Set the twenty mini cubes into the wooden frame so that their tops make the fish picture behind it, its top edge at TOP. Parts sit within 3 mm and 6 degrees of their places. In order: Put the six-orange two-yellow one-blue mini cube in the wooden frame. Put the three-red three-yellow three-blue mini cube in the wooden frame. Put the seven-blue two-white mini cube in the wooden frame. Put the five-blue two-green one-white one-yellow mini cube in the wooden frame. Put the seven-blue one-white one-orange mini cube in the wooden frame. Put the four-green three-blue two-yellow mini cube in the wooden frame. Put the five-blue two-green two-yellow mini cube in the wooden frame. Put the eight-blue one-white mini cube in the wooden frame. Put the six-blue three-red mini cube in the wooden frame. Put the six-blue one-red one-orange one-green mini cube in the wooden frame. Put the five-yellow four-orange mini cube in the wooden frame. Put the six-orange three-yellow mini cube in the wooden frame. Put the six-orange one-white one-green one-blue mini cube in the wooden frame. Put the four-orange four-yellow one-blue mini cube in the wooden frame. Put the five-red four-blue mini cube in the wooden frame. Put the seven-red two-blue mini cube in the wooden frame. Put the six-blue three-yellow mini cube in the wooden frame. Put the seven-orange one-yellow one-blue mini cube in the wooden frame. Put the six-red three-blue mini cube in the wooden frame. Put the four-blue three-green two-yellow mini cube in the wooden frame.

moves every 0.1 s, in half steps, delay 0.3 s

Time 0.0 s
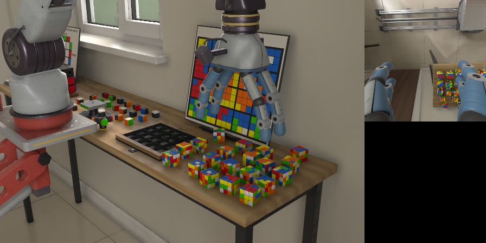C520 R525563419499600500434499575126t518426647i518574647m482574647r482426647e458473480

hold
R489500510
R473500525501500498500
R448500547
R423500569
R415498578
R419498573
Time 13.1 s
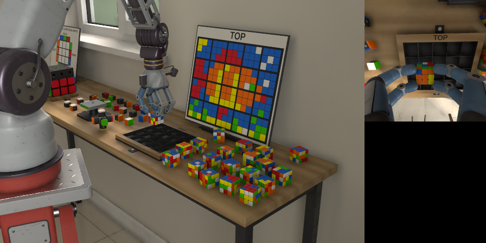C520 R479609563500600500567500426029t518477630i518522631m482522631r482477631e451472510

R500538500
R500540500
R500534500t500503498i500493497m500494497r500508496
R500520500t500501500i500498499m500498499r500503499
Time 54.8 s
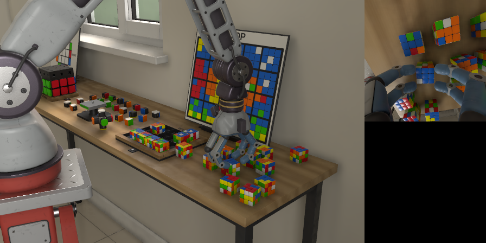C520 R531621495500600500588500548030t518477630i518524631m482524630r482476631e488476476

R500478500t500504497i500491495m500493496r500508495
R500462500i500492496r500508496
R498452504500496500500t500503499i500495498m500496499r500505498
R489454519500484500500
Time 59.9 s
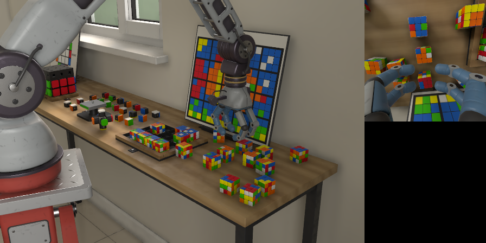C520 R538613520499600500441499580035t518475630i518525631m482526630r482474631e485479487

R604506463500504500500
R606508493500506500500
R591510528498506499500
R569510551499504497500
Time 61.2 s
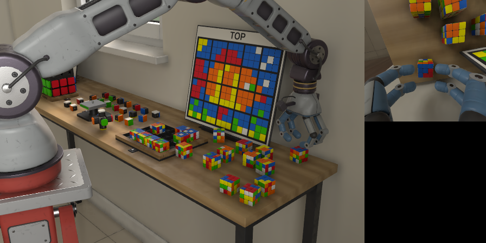C520 R581616514500600500447500585035t518475630i518525631m482526630r482474631e506504483

R500516500t500502500i500498500m500499500r500502500
R500508500t500505500i500495500m500495500r500505500
R500506500i500495500
Rt500503500i500496500m500495500r500504500
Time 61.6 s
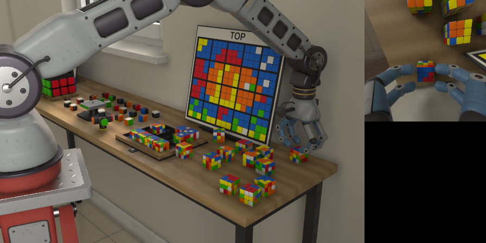C520 R581620514500600500447500585035t518475630i518525631m482526630r482474631e507506483

R500500500t500499499i500497498m500499499r500501499
R500490500t500502498i500494497m500496497r500505497
R500478500t500504497i500491496m500493496r500508496
R500460500m500493497
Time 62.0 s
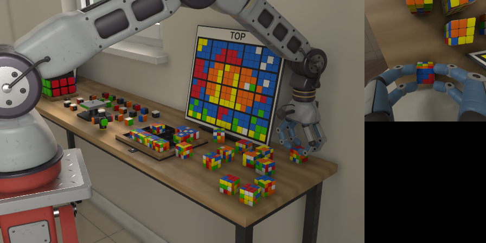C520 R581621514500600500447500585029t518478631i518523631m482522631r482478631e507507483

R496452498499504502500
R482454487499516502500
R462464477500532500500
R436476471500552500500
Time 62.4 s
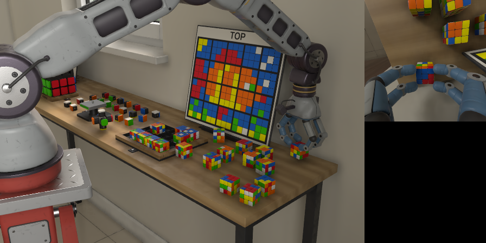C520 R581618514500600500447500585029t518477630i518522630m482522630r482477630e506504483

R412484476500568500500
R397490495500578500500
R391492519499582502500
R393496542501584503500
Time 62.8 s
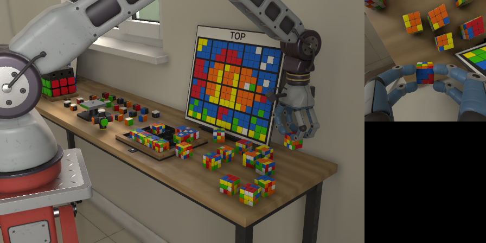C520 R573609510500600500468500595029t518477630i518522630m482522630r482477630e500493480

R400496556502584501500
R406500567499584502500
R412500574499584502500
R416500581499584502500
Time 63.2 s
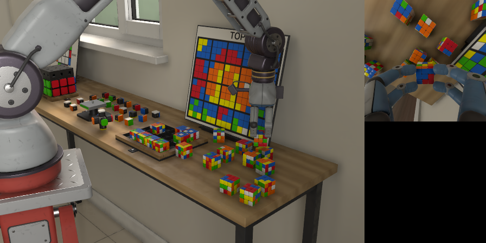C520 R553607511500600500519500598029t518477630i518522630m482522630r482477630e488479482

R417498581502584501500
R419502582502584501500
R419502582502584501500
R418504584502584501500
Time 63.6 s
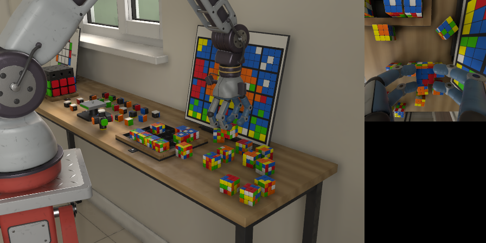C520 R531607528500600499578501563029t518477630i518522630m482522630r482478630e478475490

R418502584502584501500
R419504582499584502500
R416504579499584502500
R421504570502578501500
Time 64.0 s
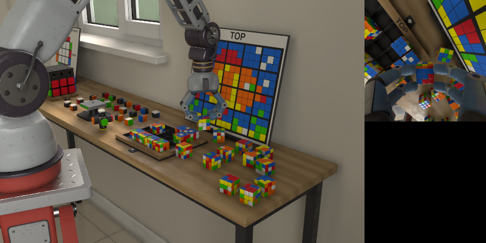C520 R513607546500600499600500505029t518477630i518522630m482522630r482478630e469474500

R427504559502568501500
R444504543500552500500
R459504528500536500500
R479500513502518501500
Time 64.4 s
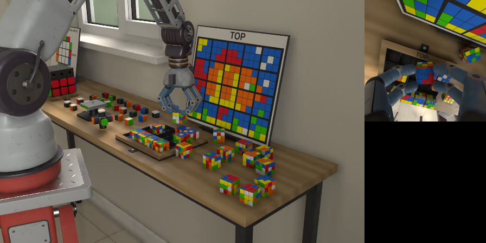C520 R496608563500600499585499448029t518477630i518522630m482522630r482478630e460476509

hold
hold
hold
R502508501500502500500
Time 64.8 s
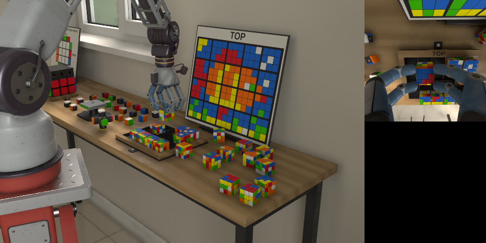C520 R487609569500600499567499426029t518477630i518522630m482522630r482478630e455477513

R502516501
R500530500500502500500
R500538500
R500540500
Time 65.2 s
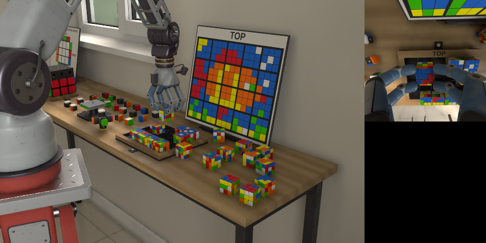C520 R487610569500600499566500425029t518477630i518522630m482522630r482478630e455477513

R500532500t500504498i500494497m500495498r500507497
R500520500t500501499i500498499m500498499r500502499
R500510500t500499500i500501500m500501500r500499500
hold
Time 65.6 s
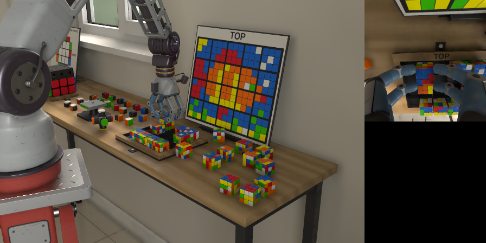C520 R487617569500600499566500425029t518477630i518522630m482522630r482478630e457481516

Rt500498500m500502500r500499500
Ri500503500m500503500r500498500
Rr500498500
R500498500
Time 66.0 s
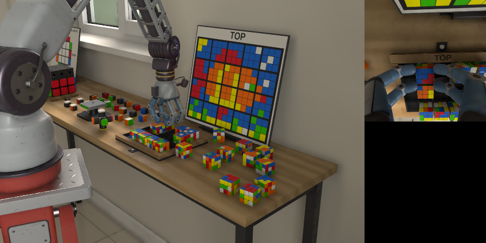C520 R487619569500600499566500425030t518476630i518522630m482522630r482477630e458483518

R500488500
R502478496t500500501m500500501
R511474481
R521476459
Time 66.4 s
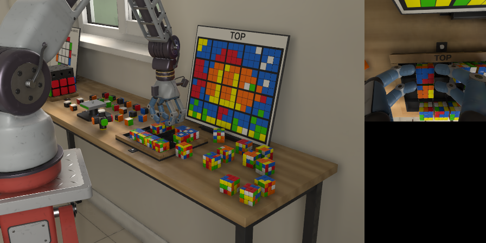C520 R487619569500600499566500425034t518475630i518525630m482525630r482475630e457483518

R535482432
R546488413500502500500
R554492399
R555496393
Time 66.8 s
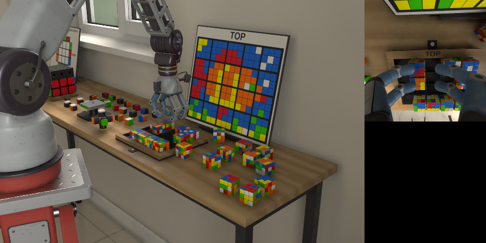C520 R490614563500600500566500425034t518475631i518525630m482525631r482475630e458479513

R555500391
R555502393
R555504393498502499500
R555508393
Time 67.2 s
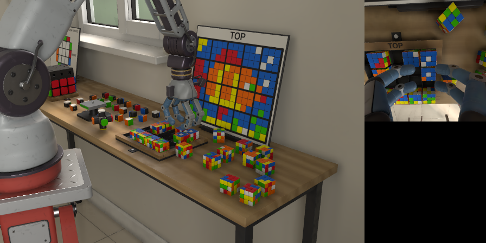C520 R501612542499600500565500424034t518475631i518525630m482525631r482475630e464473502

R551510400
R546510413
R534508434
R522508455
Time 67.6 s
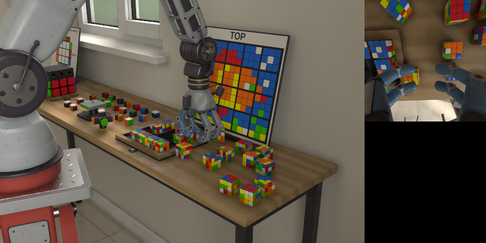C520 R512613521499600500565500424034t518475631i518525630m482525631r482475630e473470490

R510504478
hold
hold
hold
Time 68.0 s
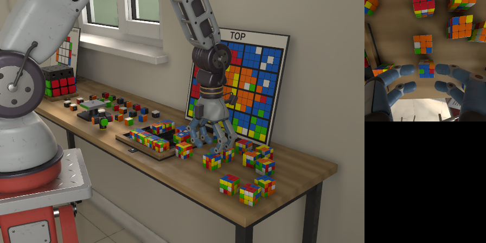C520 R519615506499600500565500424034t518475631i518525630m482525631r482475630e478471482

R500516500500502500500
R500530500
R502528501
R500516500t500502500i500498500m500498500r500502500
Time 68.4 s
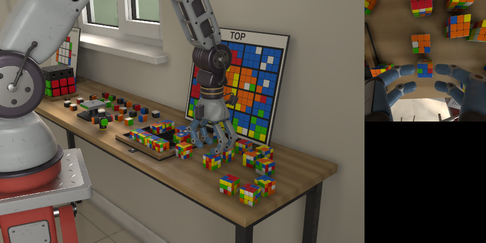C520 R519616506500600500565500424034t518475631i518525630m482525631r482475630e479471482

R500508500t500505500i500495500m500495500r500505500
R500504500m500495500
Rt500500499i500499499m500498499r500501499
R500500500t500502498i500496498m500496498r500504498
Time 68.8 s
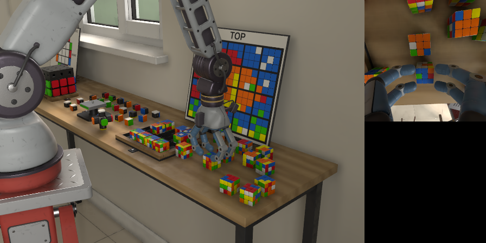C520 R519621506500600500564500423032t518476631i518524630m482524631r482476630e482474484

R500490500t500504497i500493496m500493496r500507496
R500478500t500505498i500492497m500492497r500508497
R500462500
R497452501500496500500
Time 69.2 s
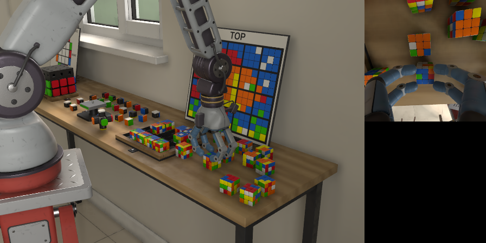C520 R519621506500600500564500423029t518478630i518523630m482522631r482477630e482474484

R489454510500482500500
R479464523499464502500
R463476538499442502500
R452482549500422500500
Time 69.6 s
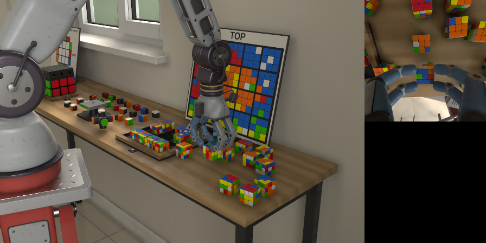C520 R519612506500600500566500425029t518478630i518522630m482522631r482477630e478469481

R444490556500410500500
R443496558500406500500
R443500560500406500500
R443502560500406500500
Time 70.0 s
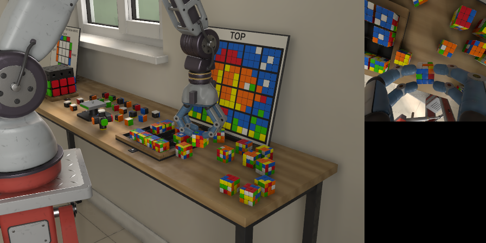C520 R511607515500600499593500464029t518478630i518522630m482522631r482477630e470465483

R447506555500412500500
R453508547499422502500
R465506535501442503500
R476504524502460501500
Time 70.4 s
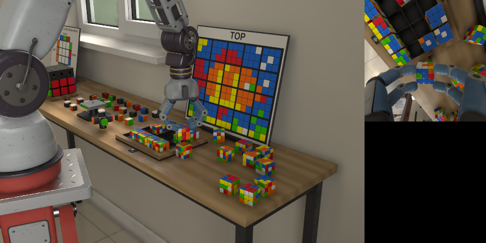C520 R498607528500600499595500532029t518478630i518522630m482522631r482477630e463465491

R488502512500480500500
R496502505500494500500
R500500500
hold
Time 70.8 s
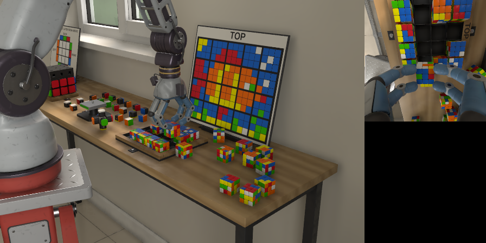C520 R492609534500600499575500566029t518478630i518522630m482522631r482477630e459466496

R500500500
R500506500500498500500
R499516502500494500500
R499530502
R500538500
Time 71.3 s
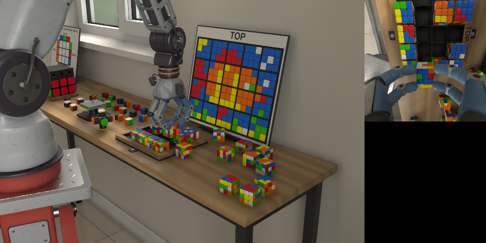C520 R491609534500600499575500567029t518478630i518522630m482522631r482477630e459466496

R500536500
R500528500t500503498i500494497m500494497r500507497
R500518500t500501499i500498499m500498499r500502499
R500510500t500499500i500501500m500501500r500499500
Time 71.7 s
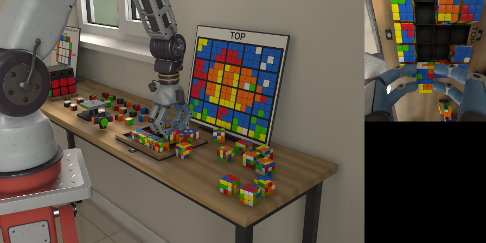C520 R491614535500600499573501569029t518478630i518522630m482522631r482477630e461469499

hold
Rt500499500i500502500m500502500r500499500
Rt500498500i500502500r500498500
Rt500497500m500503500r500498500
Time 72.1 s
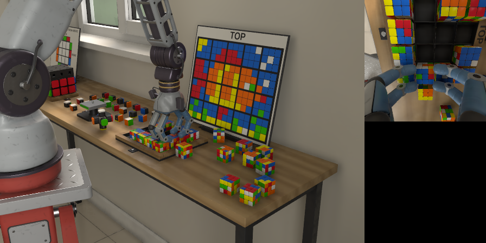C520 R491619535500600499573500569029t518477630i518522630m482522630r482477630e463472501

R500498500i500501500m500502500r500498500
R500490500t500499500
R501482498m500501500
R509478489
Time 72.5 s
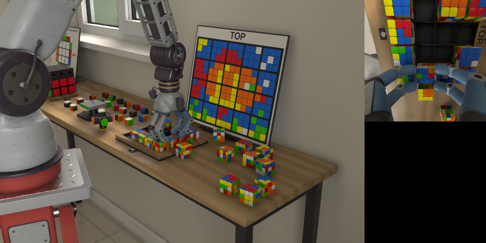C520 R491619535500600499573500569033t518475630i518524630m482524630r482476630e463472501

R521482479500502500500
R533490465500504500500
R540500454
R535506461500502500500
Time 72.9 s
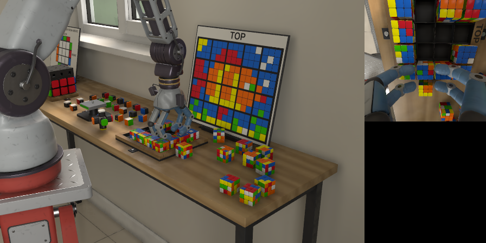C520 R492616534500600499573500569035t518474630i518525630m482525630r482475630e462470499

R522506475
R511504490
hold
hold
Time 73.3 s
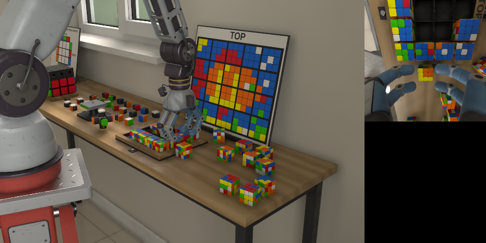C520 R499615526500600500574500567035t518474630i518525630m482525630r482474630e467469494

hold
R500514500
R500528500
R500528500
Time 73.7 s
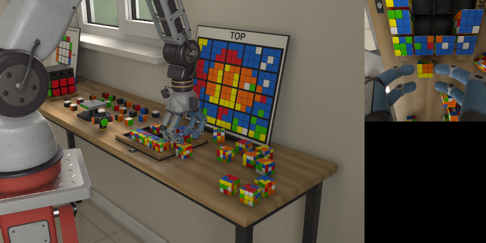C520 R501615524500600500574500567035t518474630i518525630m482525630r482474630e468469494

R500518500t500502500i500499500m500499500r500502500
R500510500t500505500i500495500m500495500r500505500
hold
Rt500504500m500495500r500504500
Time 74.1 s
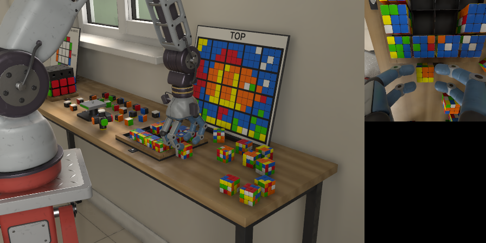C520 R501620524500600500574500567035t518474630i518525630m482525630r482474630e470472496

Rt500499499i500498499m500499499r500501499
R500490500t500501499i500494498m500496498r500505498
R500478500t500503498i500491496m500493496r500508496
R500462500t500504498m500492496r500509496
R498452504m500493497
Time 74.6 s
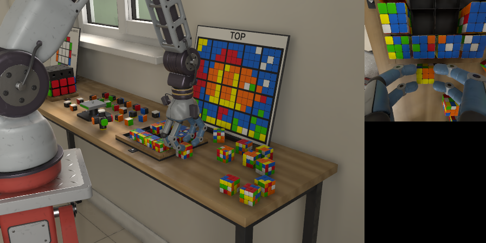C520 R501621524500600500574500567029t518478631i518523631m482522631r482478631e470473496

R486454518
R468464536
R447476560
R431484576
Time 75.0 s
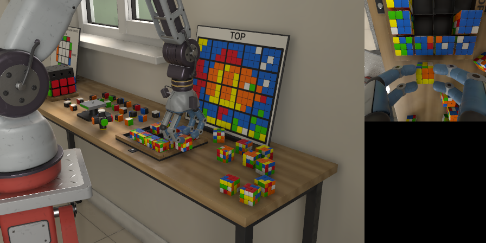C520 R501615524500600500574500567029t518477630i518522631m482522630r482477631e467468493

R426494581
R435502572
R451506555
R468506538
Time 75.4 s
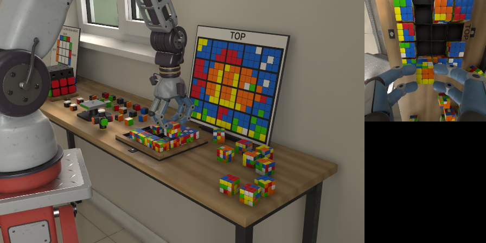C520 R490608536500600499574500567029t518477630i518522631m482522630r482477631e458465496

R485502519
hold
R498500499
hold
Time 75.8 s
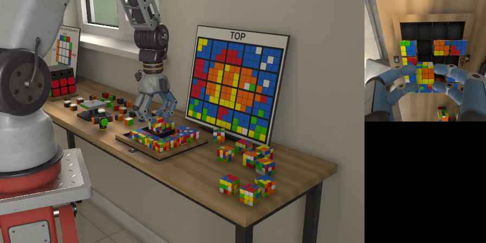C520 R479608548501600499574500567029t518477630i518522631m482522630r482477631e452467503

hold
hold
R500506500
R500516500
R500530500
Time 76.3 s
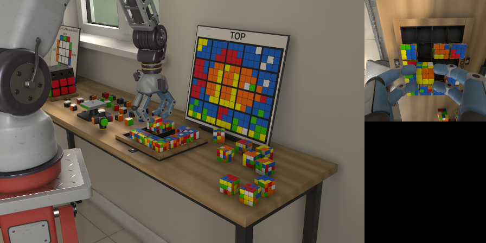C520 R478609549500600499574500567029t518477630i518522631m482522630r482477631e451467504

R501538498500502500500
R500536500
R500528500t500503499i500494497m500495498r500507497
R500518500t500501499i500498499m500498499r500502499
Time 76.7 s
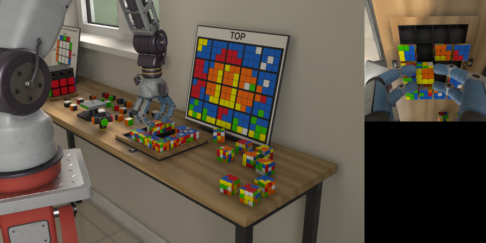C520 R478613549500600499574500567029t518477630i518522631m482522630r482477631e452469506

R500510500t500499500i500501500m500501500r500499500
R500504500
Rt500498500i500502500m500502500r500499500
Rr500498500
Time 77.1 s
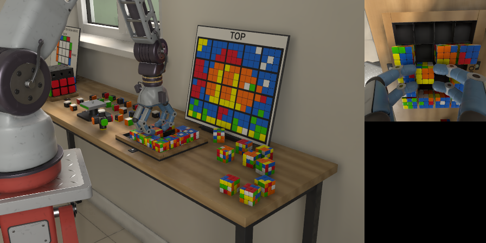C520 R478618549500600499575500566029t518477630i518522631m482522630r482477631e454473509

Rt500498500i500502500m500502500r500497500
R500498500t500499500r500498500
R500490500
R503482497i500501500m500501500
R516478488
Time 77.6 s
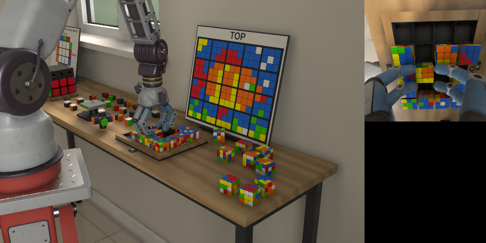C520 R478619549500600499575500566034t518475630i518524631m482524630r482475630e455473509

R536478474
R560484459500504500500
R577490445
R587494438500504500500
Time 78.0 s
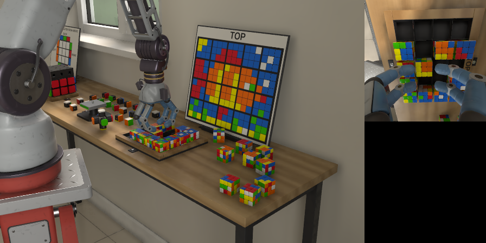C520 R481615547500600500575500566035t518474630i518525631m482525630r482475630e454471507

R593494434500506500500
R594496433500506500500
R594498433498504499500
R593500434498504499500
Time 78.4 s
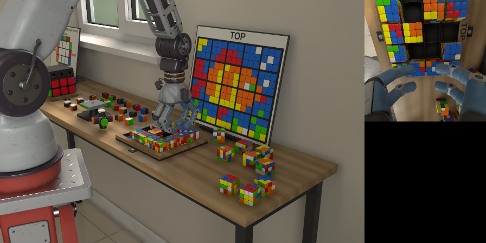C520 R497613536500600500577500564035t518474630i518525631m482525630r482475630e463470499

R593502434498506499500
R593502434500506500500
R593504434501504498500
R594508433499504497500
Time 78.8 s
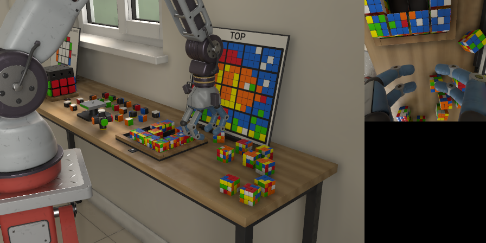C520 R518612521499600500579501561035t518474630i518525631m482525630r482475630e474471490

R593508434498506499500
R584508439
R575508446500504500500
R557508460
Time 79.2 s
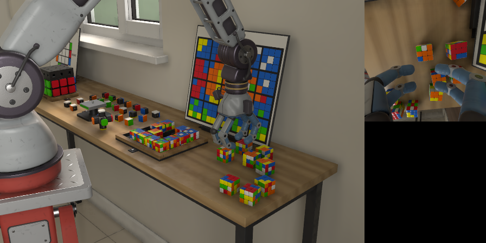C520 R535613509500600500581500559035t518474630i518525631m482525630r482475630e485475482

R538506473499502497500
R519502487499502497500
hold
hold
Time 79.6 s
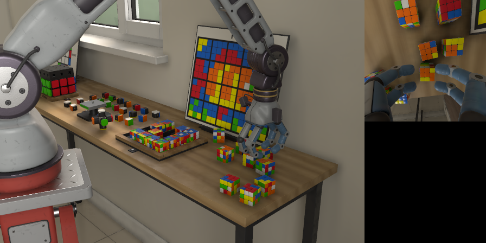C520 R552615497499600500583501556035t518474630i518525631m482525630r482475630e494481475

hold
hold
R500516500
R500530500
R500528500
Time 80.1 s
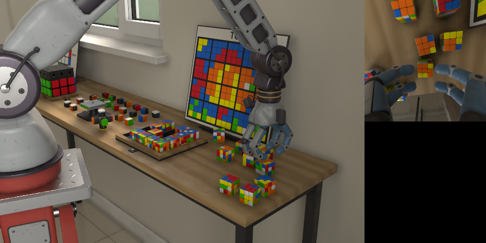C520 R554615496500600500583500555035t518474630i518525631m482525630r482475630e495482474

R500516500t500502501i500498500m500499500r500502500
R500508500t500505501i500495500m500495500r500505500
R500504500t500505500i500495500
R500502500t500504500i500496500m500496500r500504500
